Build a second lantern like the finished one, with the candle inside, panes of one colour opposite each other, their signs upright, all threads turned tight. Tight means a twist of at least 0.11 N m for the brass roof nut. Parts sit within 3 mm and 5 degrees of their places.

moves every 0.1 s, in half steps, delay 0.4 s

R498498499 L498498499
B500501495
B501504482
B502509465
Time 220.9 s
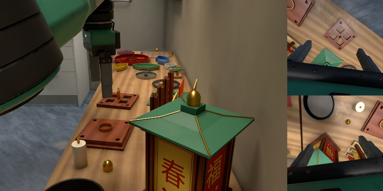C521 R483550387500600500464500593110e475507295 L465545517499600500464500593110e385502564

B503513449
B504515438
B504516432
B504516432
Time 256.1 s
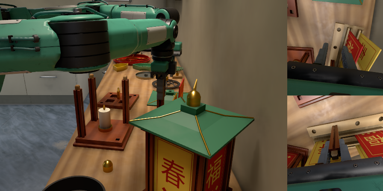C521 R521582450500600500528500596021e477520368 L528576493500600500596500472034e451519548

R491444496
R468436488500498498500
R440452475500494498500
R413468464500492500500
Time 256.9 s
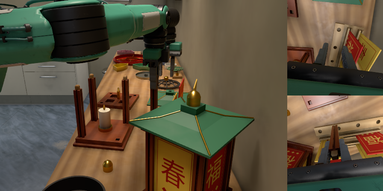C521 R511571446501600500525500597021e476513359 L528576493500600500596500472034e451519548

R428512471500494500500
R459524482
R483528493
R496518497500500502500
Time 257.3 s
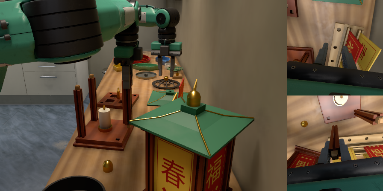C521 R490569439501600500518499598021e475510346 L528576493500600500596500472034e451519548

hold
hold
hold
R496510497
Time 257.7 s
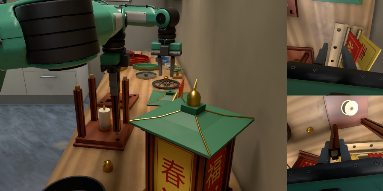C521 R485574437500600500517500599021e475513344 L528576493500600500596500472034e451519548

R498522498
R498526498
R498522498
R496518497
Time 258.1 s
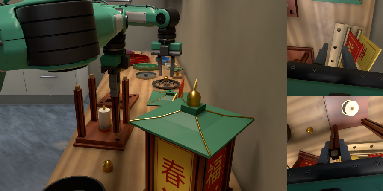C521 R485574437500600500517500599021e475513343 L528576493500600500596500472034e451519548

R498516500
R498508500
R498502498
hold
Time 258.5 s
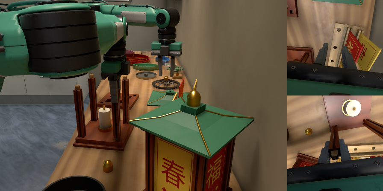C521 R485580436500600500517500599021e476516344 L528576493500600500596500472034e451519548

hold
R498500498
R498502500
hold
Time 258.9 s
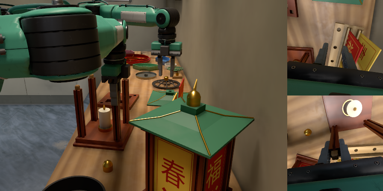C521 R485581436500600500517500599021e476517344 L528576493500600500596500472034e451519548

hold
R498502498
hold
R498498498
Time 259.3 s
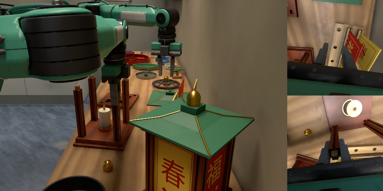C521 R485581436500600500517500599021e476517344 L528576493500600500596500472034e451519548

hold
hold
hold
R498498500500500500519
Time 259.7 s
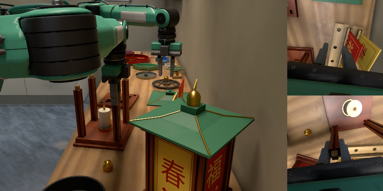C521 R485581436500600500517500599021e476517344 L528576493500600500596500472034e451519548

hold
hold
hold
R496496497
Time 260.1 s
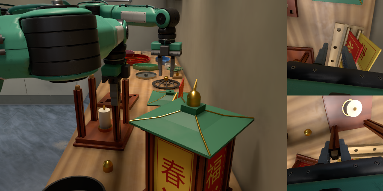C521 R485581436500600500517500599031e476517344 L528576493500600500596500472034e451519548

R496476497 L506484487
R497446495 L519466473
R496418489500494498500 L537460454
R492406476500488500516 L547468442
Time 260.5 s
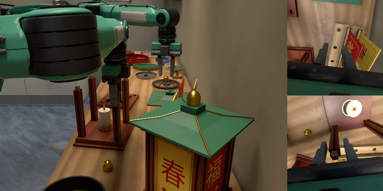C521 R485581437500600500517500599040e476517344 L528576493500600500596500472034e451519548

R487420447500470500500 L545490443
R481450415500450500500 L535512455
R476496398500438500500 L519526473
R476534398500436500500e474532400 L508524489
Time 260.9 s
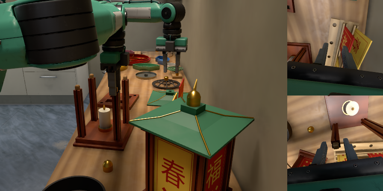C521 R484566435500600500513500599041e475509341 L535570485500600500596500472034e458517539

R477562402500440500500e470540407 L500514498
R477568404500442500500 L498506502
R478568407500442500500
R478568407498442500500
